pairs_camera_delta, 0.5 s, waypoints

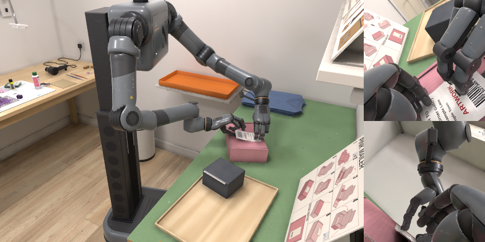R 259 44 1244, 77 58 28, 64 -69 -34, 30, tips 17 21 122, 25 68 124, 6 68 124, -13 40 65. L 342 61 1241, 0 87 49, 4 -49 87, 25, tips 17 -26 123, 25 -67 124, 6 -68 124, -13 -40 67. Base. Camera 741, 1 -87 -49

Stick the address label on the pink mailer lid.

R: position x=-3 y=+1 z=+0 rotation rx=+0.0 ry=-0.1 rz=+0.2 grip=+6 thumb thumb_x=-1 thumb_y=-6 thumb_z=+2 index index_x=+0 index_y=+0 index_z=+0 middle middle_x=+0 middle_y=+0 middle_z=+0 ring ring_x=+0 ring_y=+0 ring_z=+2 | L: position x=+0 y=+4 z=+5 rotation rx=+0.4 ry=-0.1 rz=+0.1 grip=+7 thumb thumb_x=-1 thumb_y=+5 thumb_z=+1 index index_x=+0 index_y=-3 index_z=+1 middle middle_x=+0 middle_y=-2 middle_z=+1 ring ring_x=+0 ring_y=+0 ring_z=+0 | base forward=+0 left=+0 turn_left=+0.0
